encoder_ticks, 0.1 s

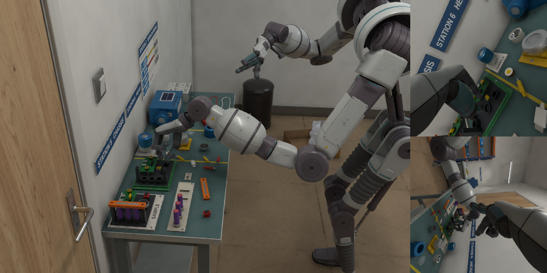R joints 31 47 -21 141 -125 44 129, 548 -74 1103, 80 26 -55, -10 95 29, 0, tips 81 107 104, 24 71 157, 8 55 93. L joints 43 15 -13 94 3 -72 -12, 818 262 869, 17 37 -91, -95 31 -5, 0, tips 22 -43 152, 25 -71 153, 8 -54 92. Torso joints 517. Base. Camera 504 1614 1807, 10 -85 -52, -99 -11 -1
2396,2586,1809,3654,631,2552,3513,0,81,107,104,24,71,157,8,55,93,2533,2215,1906,3113,2085,1226,1906,0,22,-43,152,25,-71,153,8,-54,92,517,0,0,2048

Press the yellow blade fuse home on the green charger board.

2395,2586,1809,3654,632,2551,3512,0,36,53,97,23,71,156,8,55,93,2532,2187,1893,3105,1968,1202,1994,8,22,-38,153,24,-78,154,8,-54,93,517,0,0,2048
